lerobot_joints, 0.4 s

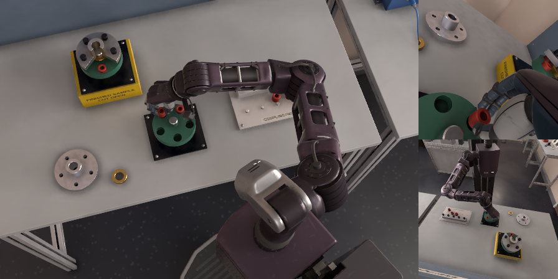R joints 60 41 -64 109 59 -67 21, 504 -55 940, -2 2 -100, 74 67 0, 15, tips 13 25 104, 20 53 105, 6 52 105, -8 36 47, -18 35 42. Torso joints 674. Base. Camera -19 200 2195, 28 -23 -93, -62 -78 0
{"j1.pos": 60.1, "j2.pos": 40.6, "j3.pos": -63.6, "j4.pos": 108.9, "j5.pos": 59.4, "j6.pos": -66.8, "j7.pos": 20.5, "grip.pos": 18, "thumb_x.pos": 12.7, "thumb_y.pos": 25.1, "thumb_z.pos": 104.1, "index_x.pos": 20.0, "index_y.pos": 52.8, "index_z.pos": 105.5, "middle_x.pos": 5.6, "middle_y.pos": 52.2, "middle_z.pos": 104.7, "ring_x.pos": -8.2, "ring_y.pos": 35.9, "ring_z.pos": 46.9, "little_x.pos": -18.3, "little_y.pos": 35.1, "little_z.pos": 42.5, "t1.pos": 674.4, "forward.pos": 0.0, "left.pos": 0.0, "turn_left.pos": 0.0}

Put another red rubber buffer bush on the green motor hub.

{"j1.pos": 58.8, "j2.pos": 41.2, "j3.pos": -63.2, "j4.pos": 108.1, "j5.pos": 60.4, "j6.pos": -64.7, "j7.pos": 19.4, "grip.pos": 0, "thumb_x.pos": 13.5, "thumb_y.pos": 35.5, "thumb_z.pos": 100.7, "index_x.pos": 19.0, "index_y.pos": 47.2, "index_z.pos": 103.3, "middle_x.pos": 5.2, "middle_y.pos": 47.3, "middle_z.pos": 103.1, "ring_x.pos": -8.3, "ring_y.pos": 35.6, "ring_z.pos": 47.1, "little_x.pos": -18.1, "little_y.pos": 35.1, "little_z.pos": 42.5, "t1.pos": 674.4, "forward.pos": 0.0, "left.pos": 0.1, "turn_left.pos": 0.0}
